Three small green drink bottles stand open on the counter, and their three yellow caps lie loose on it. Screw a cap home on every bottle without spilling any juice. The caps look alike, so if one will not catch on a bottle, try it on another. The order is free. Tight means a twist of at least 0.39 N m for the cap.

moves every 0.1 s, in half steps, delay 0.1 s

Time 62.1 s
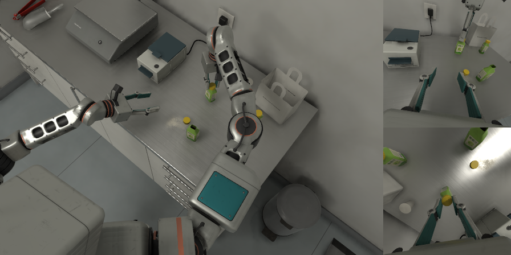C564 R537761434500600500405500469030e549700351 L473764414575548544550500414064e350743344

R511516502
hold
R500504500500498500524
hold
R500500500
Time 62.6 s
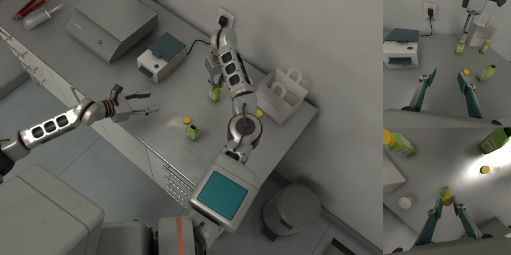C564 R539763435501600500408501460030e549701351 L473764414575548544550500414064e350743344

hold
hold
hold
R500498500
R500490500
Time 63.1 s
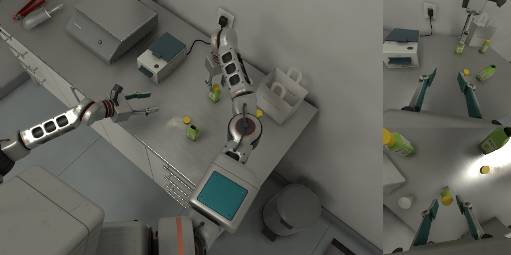C564 R539763435500600500408500460054e549701351 L473764414575548544550500414064e350743344

R499478498500498500500
R495462496509490498500
R490452493516476495500
R484454485528460491500
R476462478538446487500
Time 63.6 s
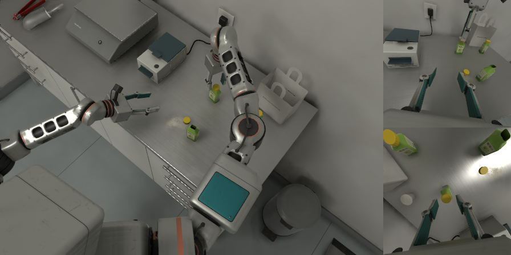C564 R538757434502600507413506451054e555698347 L473764414576548544550500414064e350743344

R470470473542436483500e600508423
R459476466548418474500e598516417
R450478457550402463500e589516416
R442486449541388454500e572514426
R435492444529384448500e551500442
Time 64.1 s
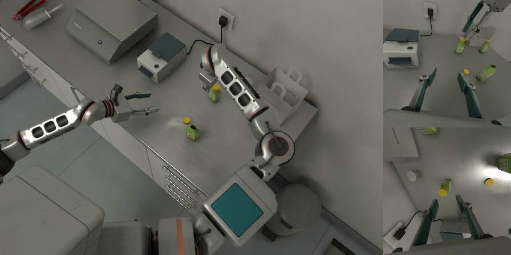C564 R532752428508592538448536422054e573700331 L473764414576548544550500414064e350743344

R434500442508384447500e524490469
R436506441488384447500
R436510438465382454500
R438510437447380460500
R440514437434382469500
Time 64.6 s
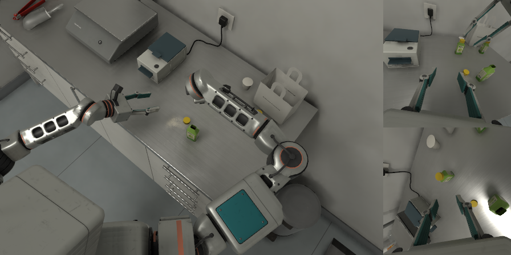C564 R518753415504592538540534415054e574695330 L473764414575548544550501414064e350743344

R444520439427388480500
R454540452437410490500
R466560465453436498500
R482584479473462500500
R492596489486482501500
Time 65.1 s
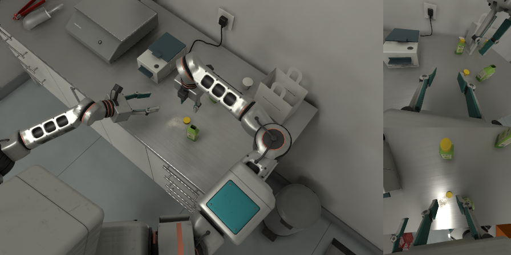C564 R510762406500600502584501446054e563692340 L473765414575548544550501414064e350743344

R496588495
R499568498
R500542500
hold
hold
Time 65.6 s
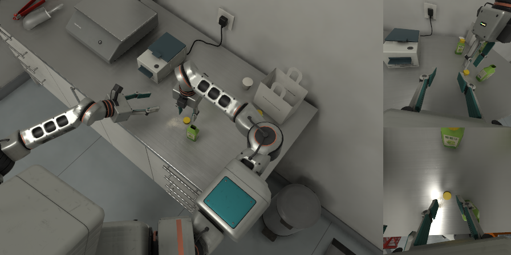C564 R509774406500600499586499448054e562698342 L473764414575548544550500414064e350743344

hold
hold
R500506500
R500512500
R502524499
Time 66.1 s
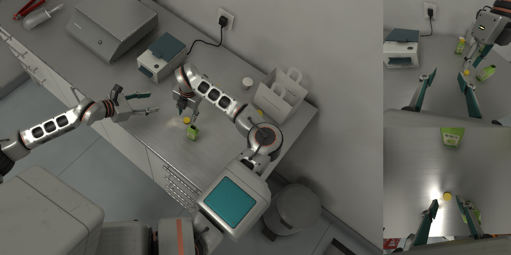C564 R509776406500600500586500448054e562698342 L473764414575548544550500414064e350743344

R502534499
R500542500501500502500
R500544500
R500536500
R501526502
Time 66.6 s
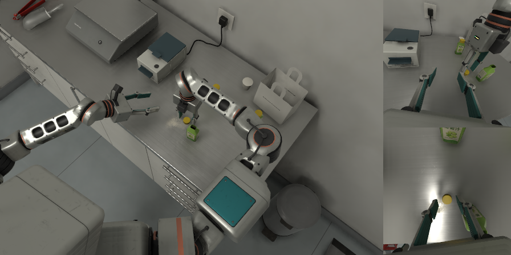C564 R509783406500600500586500448054e562702342 L473765414575548544550500414064e350743344

hold
R500508500
hold
hold
R500500500
R500500500500500500465
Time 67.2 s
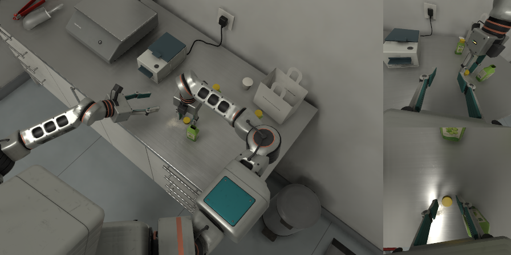C564 R509785406500600500586500448054e563703342 L473764414575548544550500414064e350743344

hold
hold
hold
hold
hold
hold
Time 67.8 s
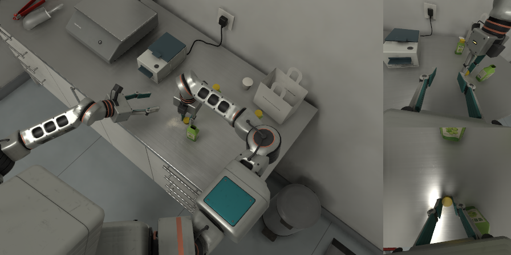C564 R509785406500600500586500448030e563703342 L473764414575548544550500414064e350743344

hold
R500498500
R500488500
R500474500
R502446499
R502416499
R502390496
R504376495
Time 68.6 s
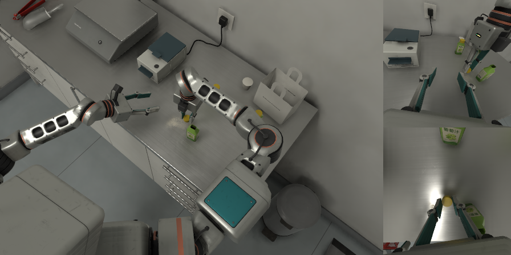C564 R510776406499600501586501448030e563698341 L473764414576548544550500414064e350743344

R510382483
R519402466499500498500
R532440443
R542478429
R540506433
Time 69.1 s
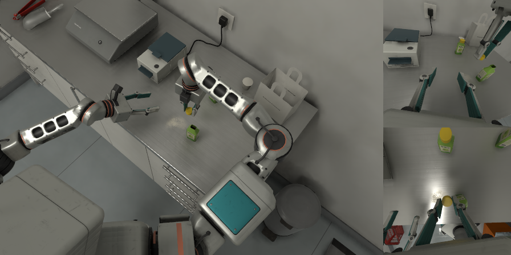C564 R513756400500600501586501448030e569690334 L473764414576548544550500414064e350743344

R530520447
R517518470
hold
hold
hold
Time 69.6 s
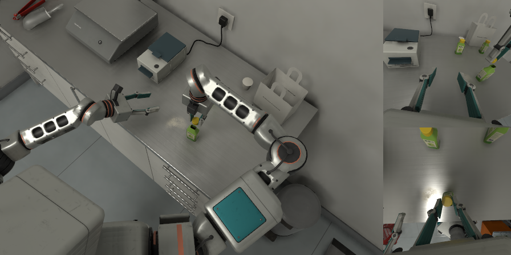C564 R518759392500600500586500448030e574692329 L473764414576548544550500414064e350743344

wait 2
R499500498
R497502492
R494504489
R493504488
R492504486
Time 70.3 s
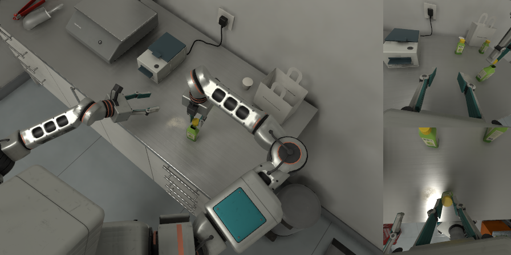C564 R517759390500600500586500448030e574692328 L473764414576548544550500414064e350743344

R490504487 L500500500
R492504486
R493504488
R496506491
R496508495
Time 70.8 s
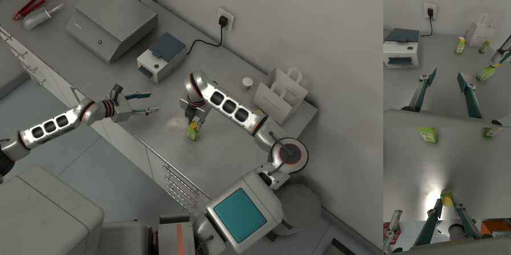C564 R516760388500600500586500448030e575692328 L473764414575548544550500414064e350743344

R498512497
R499512498
R500512500
R500512500
R500512500
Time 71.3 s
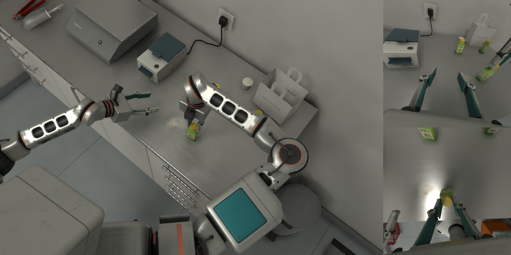C564 R515762388500600500586500448030e575693328 L473764414575548544550500414064e350743344

R500512500
R500512500
R500500500
hold
hold
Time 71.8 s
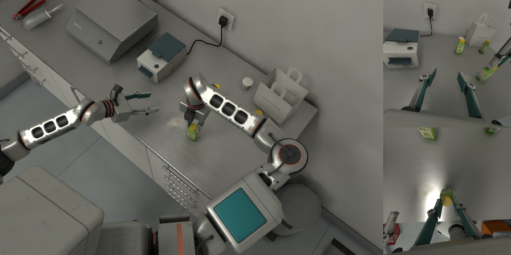C564 R515763388500600500586500448030e575694328 L473764414575548544550501414064e350743344

hold
hold
hold
R500504500500526500500
R500506500500556500500
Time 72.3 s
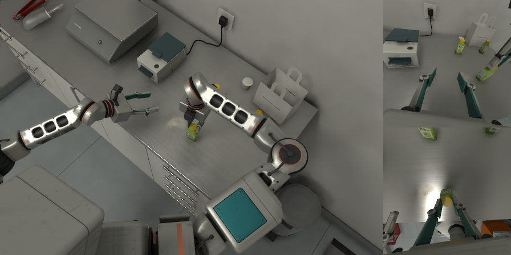C564 R515763388500600500585500448030e575694328 L473764414575548544550500414064e350743344

R500508500500594500500
R500510500500622500500
R500510500500640500500
R500510500500648500500
R500510500500650500500
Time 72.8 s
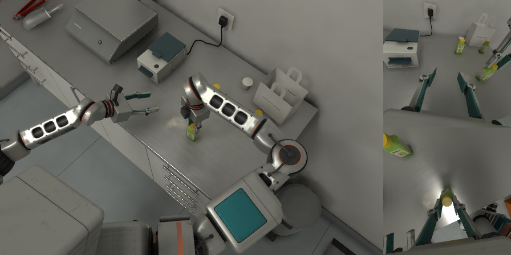C564 R515763388500600500532500405030e575697328 L473764414575548544550501414064e350743344

R500510500500650500500
R500510500500650500500
R500510500500652500500
R500510500500652503500
R500510500500652503500
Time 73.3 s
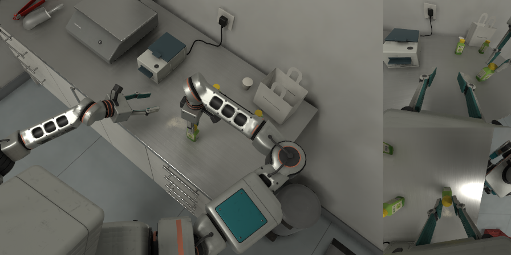C564 R515763388500600500429501430030e576701329 L473764414575548544550501414064e350743344

R500510500500652503500
R500510500500652500500e500520503
R500510500500650500500e500516503
R500510500498650501500
R500510500500650503500
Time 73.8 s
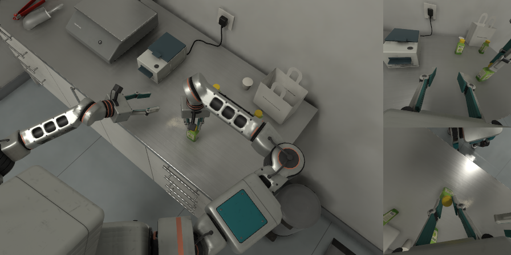C564 R515764388500600500403500524030e576704329 L473764414575548544550501414064e350743344

R500510500500652503500
R500510500500652500500
R500510500500648500500
R500510500500632500500
R500510500501610502500
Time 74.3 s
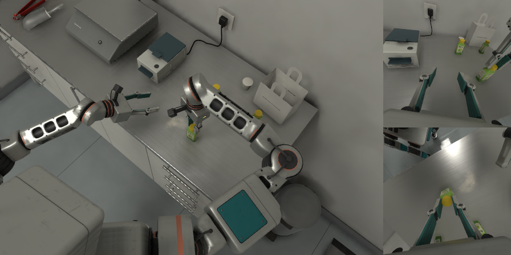C564 R515764388500600500468500595030e576708330 L473764414575548544550501414064e350743344

R500510500501582502500
R500508500500560500500 L502500499500500500510
R500504500500536500500 L506502485500502500500
R498498501500516500500 L515502466500506500500
R493488500500494500500 L529506436500510500500
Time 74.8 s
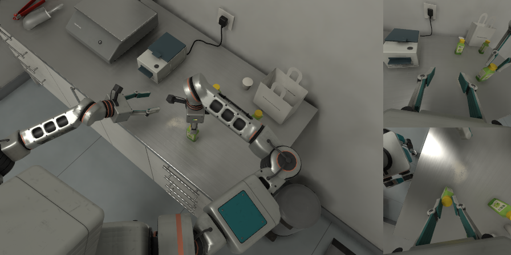C564 R515764387500600500507500600030e575710330 L473764413576548544550501413074e350743344

R487480500500472500500 L543506408500514500500
R474476499500444500500 L551508384500518500500
R463480498500418500500 L556506375498520501500
R455486496500398500500 L560510383498518501500
R449490496500388500500 L564516402497516500500
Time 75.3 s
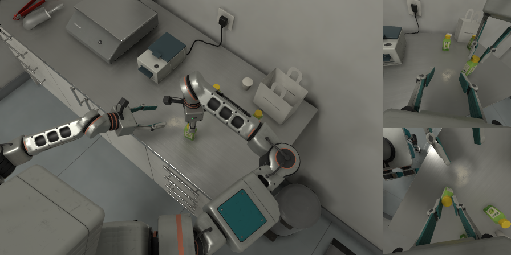C564 R511761387500600500476500597030e573707332 L482766394580549536541501409074e351747343

R448490497500384500500 L568526437499512498500
R450490497500390500500 L570532473
R459492498500408500500 L571536502
R472494499501432502500 L569540516500502500500
R483498498501460502500 L556534518
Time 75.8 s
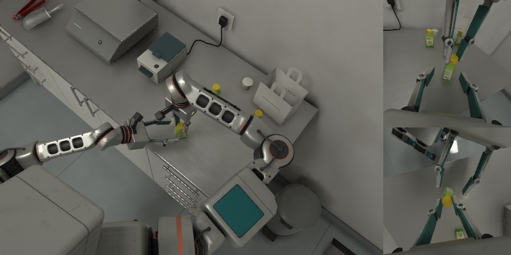C564 R502759387500600500418500557030e568703337 L495771385582548531535500406074e363751342

L541526514
L524514509
hold
R500500500500498500500
hold
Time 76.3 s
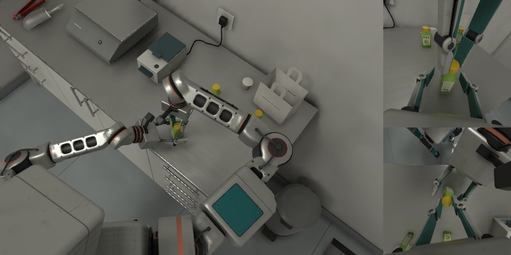C564 R500759386500600501411499546030e568703337 L502775387582548530535500406074e368751341

hold
hold
hold
R500498500 L500500497500500500460
L500500497500500500460
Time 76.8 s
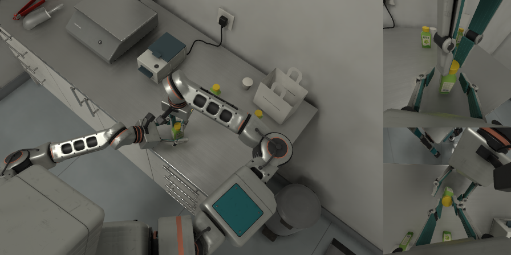C564 R500759386500600501411499546030e568703337 L502775387582548530535500406074e369751341

L500500497500500500460
hold
L500500500500500500461
hold
hold
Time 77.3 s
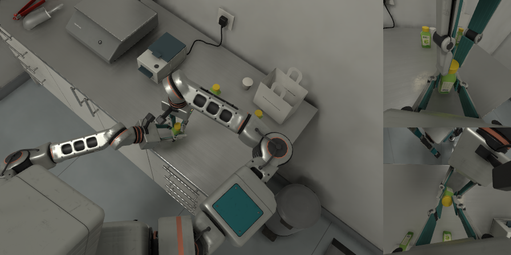C564 R500759386500600500411500546030e568703337 L502775387582548531535500406030e369751341

hold
hold
hold
R498500501500504500500
R498500501500520500500
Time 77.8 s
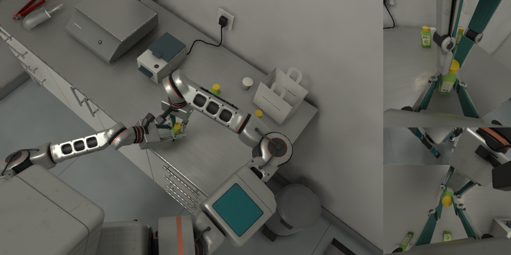C564 R500759386500600500411500546030e568703337 L502775387582548531535500406030e369751341

R498500501500540500500
R498500501501554502500
R500500500501560502500
R500500500503560500500
R501500502502560499500
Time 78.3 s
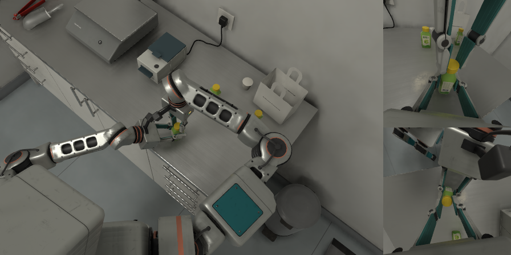C564 R500759386500600500427500569030e568705337 L502775387582548530534500406030e368751341

R500500503500556500500
R500500503501554502500
R500500503501548502500
R500500503503544500500
R501500502503538500500
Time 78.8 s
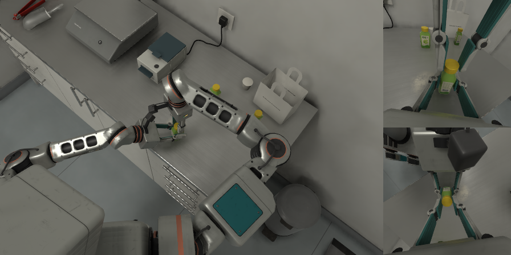C564 R500759386500600500456500590030e568706338 L502775387583548529533500406030e368751341

R500500503502534499500
R501500502500526500500
R500500503500520500500
hold
R501500502
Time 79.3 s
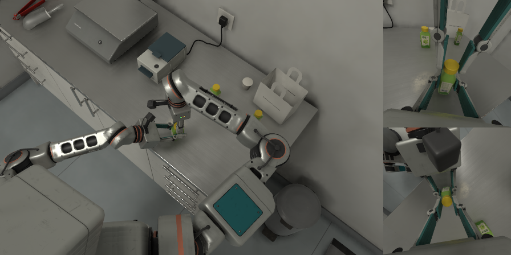C564 R500759386500600499470501595030e568707338 L502775387582548529534500406030e369751341

hold
hold
R501500502503526500500
R501502502503546500500
R500502503503556500500
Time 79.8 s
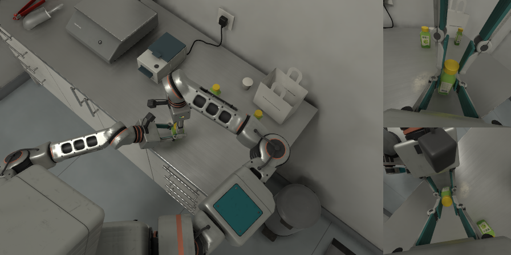C564 R500759386500600500479500598030e568708338 L502775387583548529533500406030e368751341

R500500503500554500500
R500500503500544500500
R500500503500534500500
hold
hold
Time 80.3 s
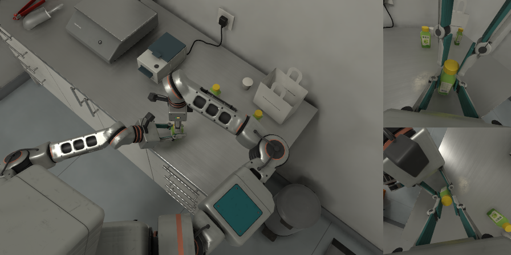C564 R500759386500600500505500600030e568709338 L502775387582548530534499406030e368751341

hold
hold
hold
R498500501503512500500
R498500501503518500500
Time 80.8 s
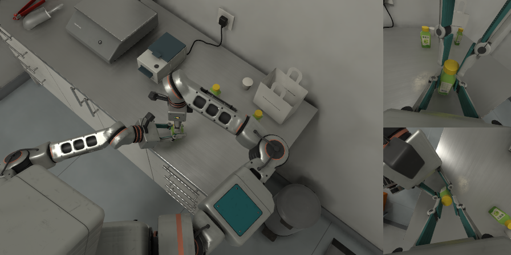C564 R500759386500600500507500600030e568709338 L502775387582548529534499406030e368751341

R500500503502522499500
R500500503500520500500
R500500503500518500500
hold
hold
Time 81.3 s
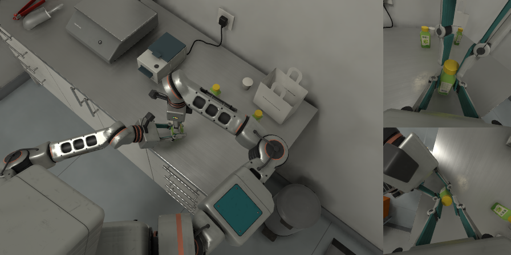C564 R500759386500600500516500599030e567710338 L502775387583548529533499406030e368751341

R500500503503508500500
hold
hold
hold
L500500500500500500500
